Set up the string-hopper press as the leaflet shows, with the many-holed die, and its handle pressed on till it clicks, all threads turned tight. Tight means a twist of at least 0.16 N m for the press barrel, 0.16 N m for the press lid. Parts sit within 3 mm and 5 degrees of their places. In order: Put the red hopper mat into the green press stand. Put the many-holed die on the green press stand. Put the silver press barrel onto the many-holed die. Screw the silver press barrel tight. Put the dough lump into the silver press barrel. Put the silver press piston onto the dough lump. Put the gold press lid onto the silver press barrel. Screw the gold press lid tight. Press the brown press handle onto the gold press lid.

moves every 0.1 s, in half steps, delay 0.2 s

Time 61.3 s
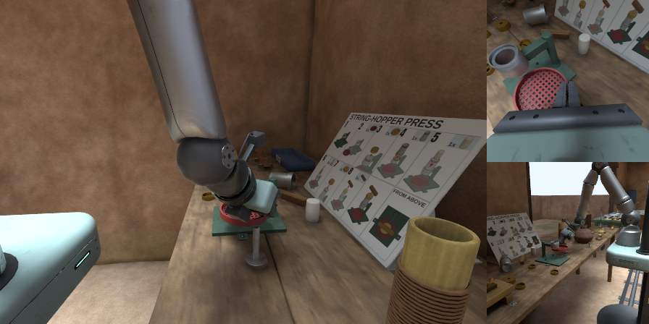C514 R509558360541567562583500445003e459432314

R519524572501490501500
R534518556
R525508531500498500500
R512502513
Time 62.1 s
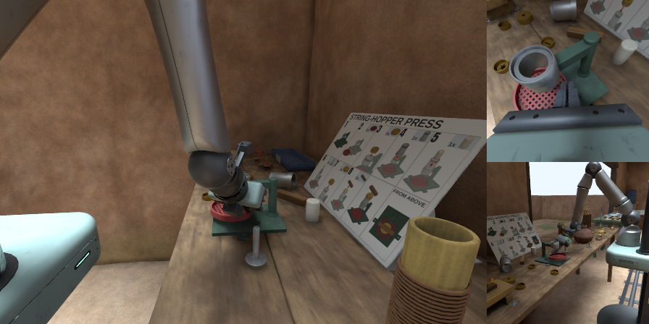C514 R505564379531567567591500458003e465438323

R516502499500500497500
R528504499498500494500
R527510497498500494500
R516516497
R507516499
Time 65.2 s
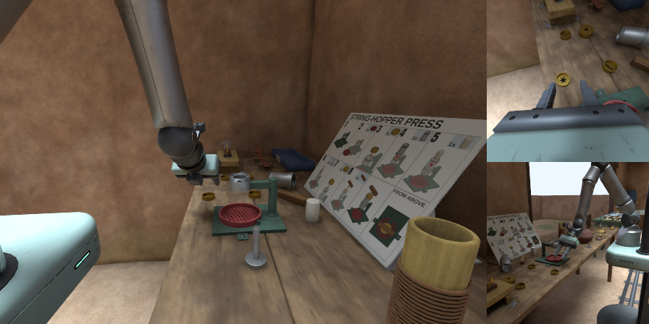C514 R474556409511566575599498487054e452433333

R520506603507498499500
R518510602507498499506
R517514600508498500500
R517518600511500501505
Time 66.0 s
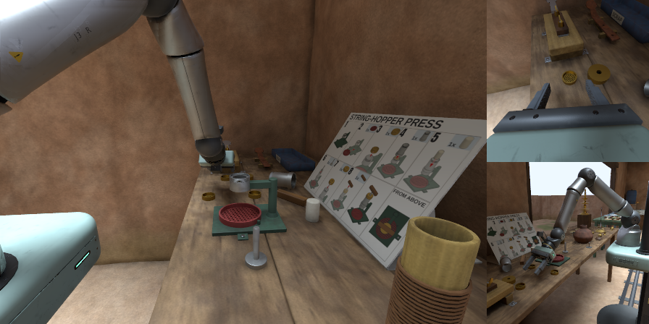C514 R481560455507556583600500491069e462453353

R506506522504502499500
R502502506501500499503
R501500499500500500500
hold
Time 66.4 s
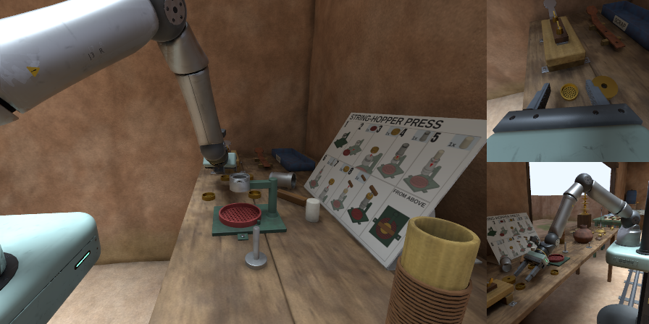C514 R482562464508553585600500491071e463460360

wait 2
R502512509500500500492
R503526516500500500485
R502534514
R502532509
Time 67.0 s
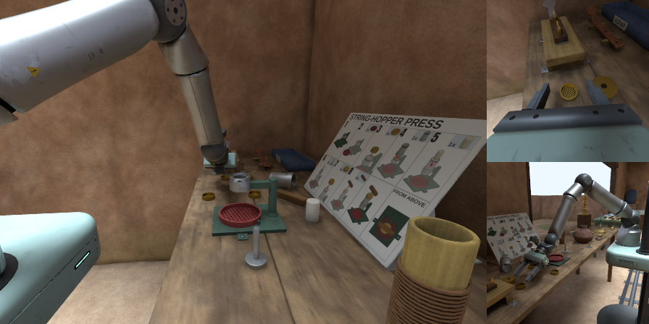C514 R482563464508553585600500491065e463461361

R501520504
R501508501
hold
hold
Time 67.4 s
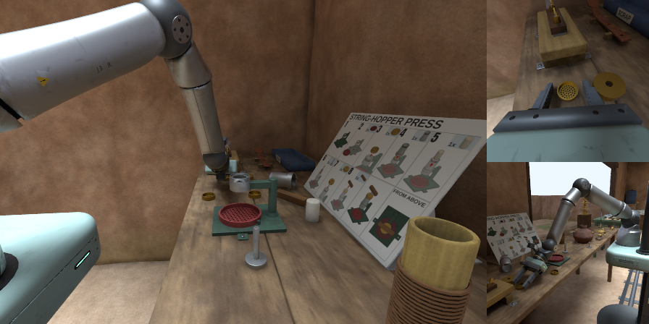C514 R483570467508553584600500491057e464467364

R499500499500500500460
R499500499500500500460
R500500500500500500460
R500500500500500500490
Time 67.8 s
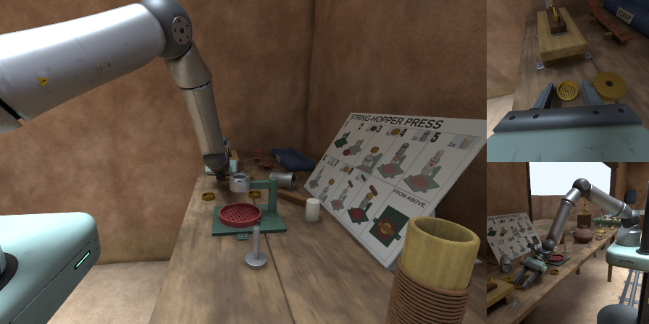C514 R483570466508553585600500491041e464467364

R500500500500500500490
R500500500500500500490
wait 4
R500484497
R501466489e504474478
R506452465
R512450438
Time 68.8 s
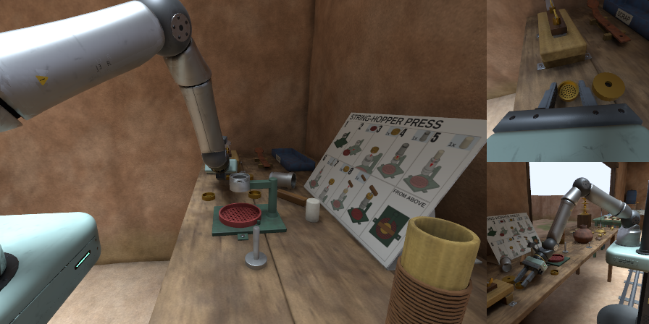C514 R483568466508553585600500491041e464466363

R515448420500498500500
R514452413
R515454409
R515456409
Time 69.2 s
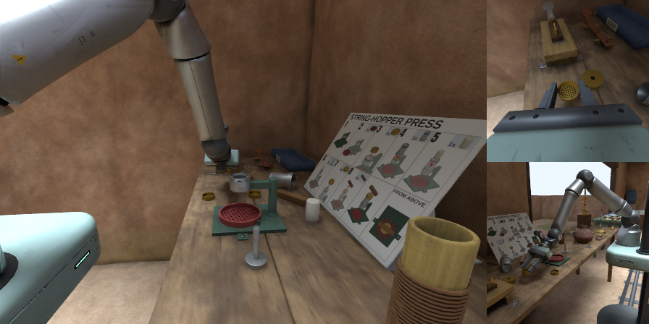C514 R485557452508553585600500491041e465455352

R517456410500498500500
R517458410
R517462407500498500500
R518464406501496501500
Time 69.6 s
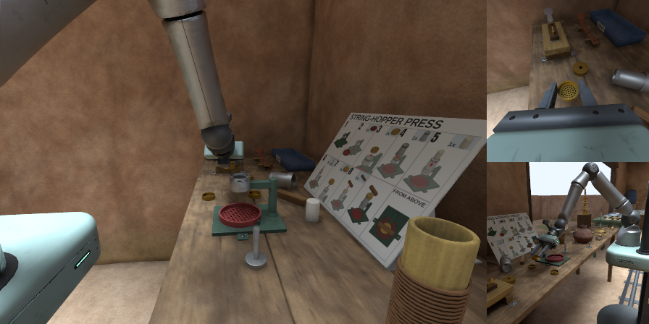C514 R489546429508553584600499492041e463440333

R520466405
R518466406500496500500
R518470406500494500500
R520474405500494500500
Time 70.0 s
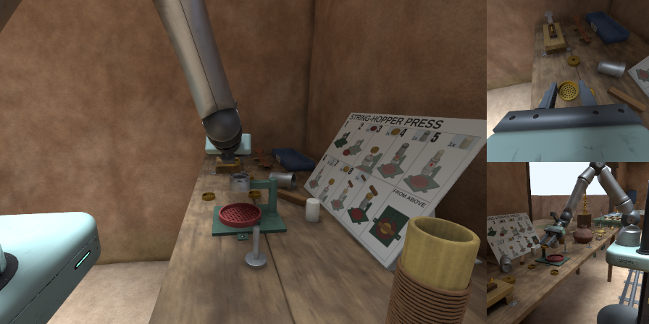C514 R493539410506553585600500493041e460434321

R518478403500492500500
R514484404500490500500
R514492407499488501500
R509498414500486500500
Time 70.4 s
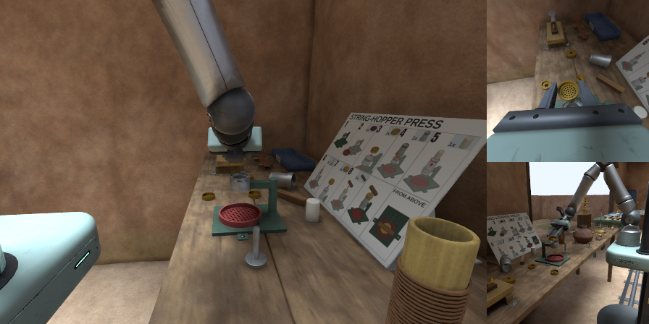C514 R496533389501553585600499499041e455428310

R507502435500486500500
R504506459500490500500
R502504482
hold
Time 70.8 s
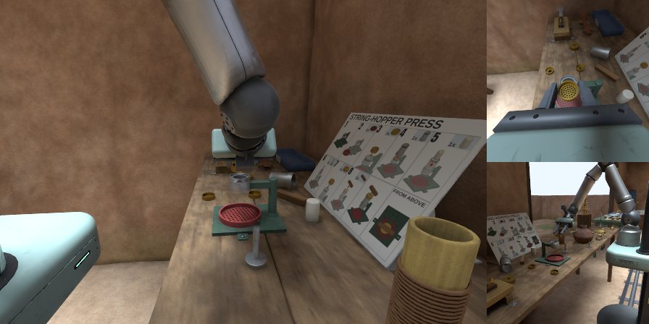C514 R498533373493553585600500508041e454428303

hold
hold
R499504517
R496508538
R496512552
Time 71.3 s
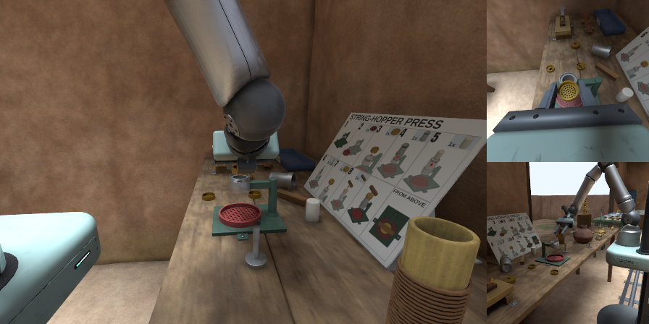C514 R498533371492553585600500509041e455428302

R496514552
R496520538
R499524520
R498520507
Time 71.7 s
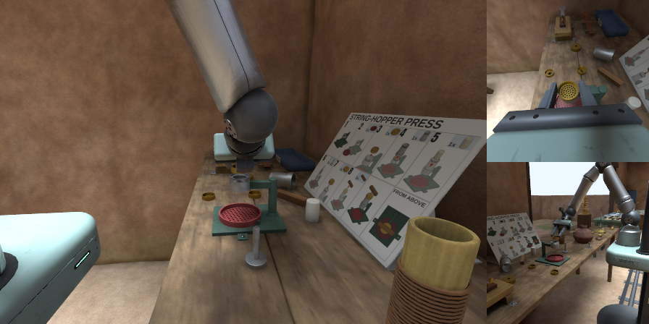C514 R497536381492553585600499509041e458430306

R500512500
R500506500
hold
hold
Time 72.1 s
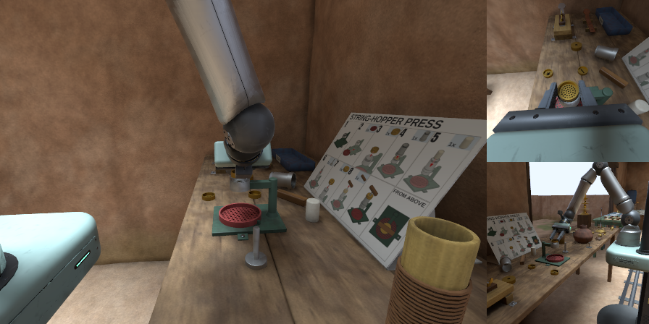C514 R497540384492553585600499509041e462433307

hold
R500498500500500500514
hold
hold
hold
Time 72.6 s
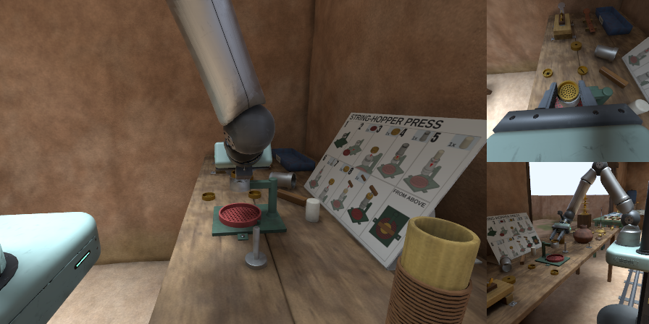C514 R497540384493553585600499509046e462433307

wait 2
R502484506496498498500
R506468516487494498506
R514468543468482491500
R529476568450474483505
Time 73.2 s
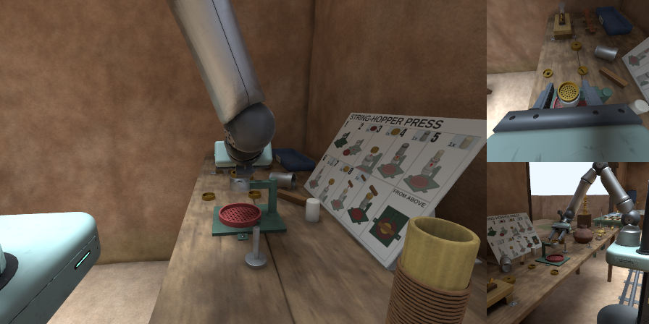C514 R498538385492555583599499510058e458430308

R538484582443472475500
R539492580442472471506
R541514579440470465500
R541534576440468460506
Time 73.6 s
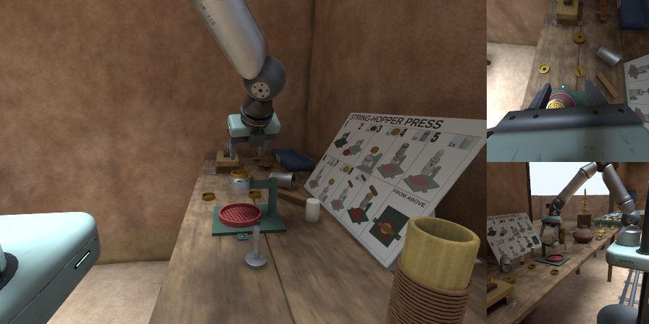C514 R503533398487579560596494528066e454430320

R544548576444470456500
R548556572449470452505
R554558573453472451500
R558554574458476449505
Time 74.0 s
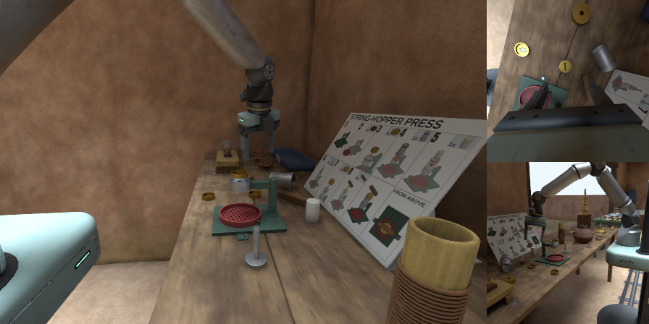C514 R512539415504598520583485554078e452440347

R562550576463478447500
R561546574469478447500
R548534557477484459500
R531524534486490472500
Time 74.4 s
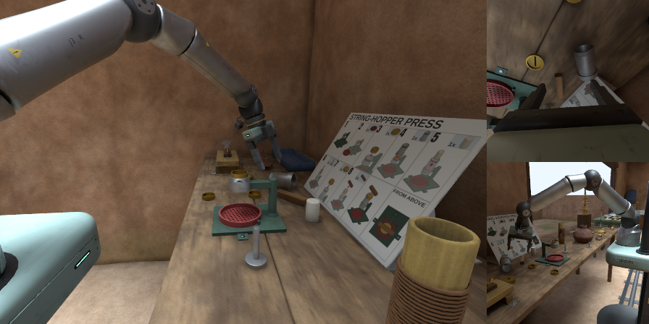C514 R525549432540591493563478574088e446462372

R518512511494496487500
R507506502
R501502499499500499500
R499504499
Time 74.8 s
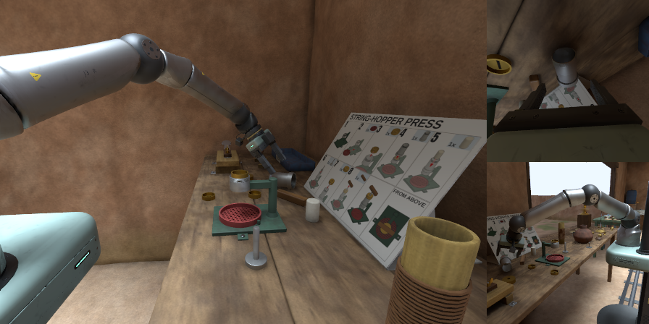C514 R532554441560579487551474582088e443477382

hold
R501504499500500500494
R501518501
R504534504500500500487
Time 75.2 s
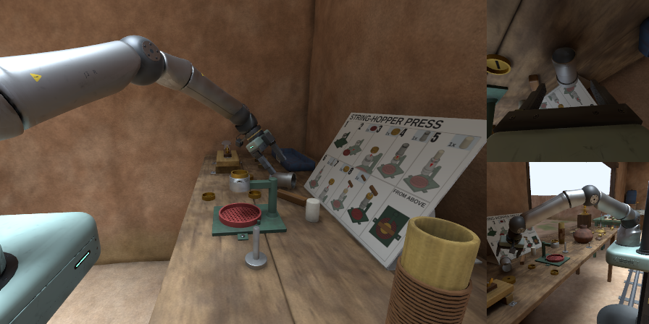C514 R532554441561578487551474582088e443477383

R505544506
R505546509501500501495
R505542509
R505536509
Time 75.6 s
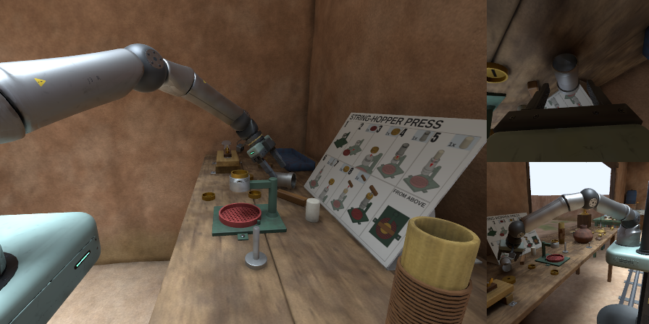C514 R533561442561578487551474582073e444482384

R502522506
R501510501
hold
R500500500500498500460
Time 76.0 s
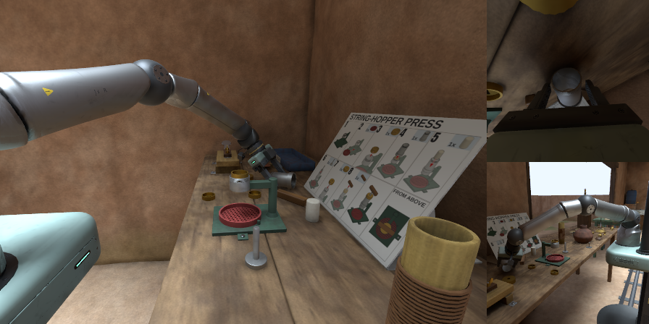C514 R534568444560579487551474582068e446489385

R500500500500498500460
R500500500500500500460
R500500500500500500490
R500500500500500500490
